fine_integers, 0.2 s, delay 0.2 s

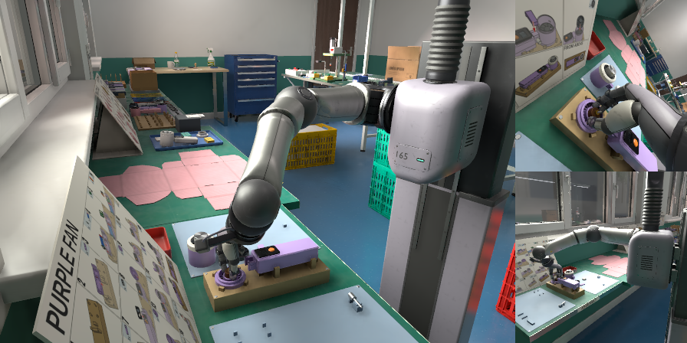R 564 -84 49, -1 0 -100, -29 -96 0, 15, tips 12 26 104, 20 53 106, 5 54 104, -8 34 55. Base. Camera 878 379 448, -59 -73 -35, -78 63 1
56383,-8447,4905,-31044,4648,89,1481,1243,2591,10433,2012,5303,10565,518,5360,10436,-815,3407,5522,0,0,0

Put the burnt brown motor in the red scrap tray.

56396,-8652,6830,-31034,4648,84,0,1450,3927,10022,1899,4610,10353,524,4799,10331,-815,3407,5222,3,5,3
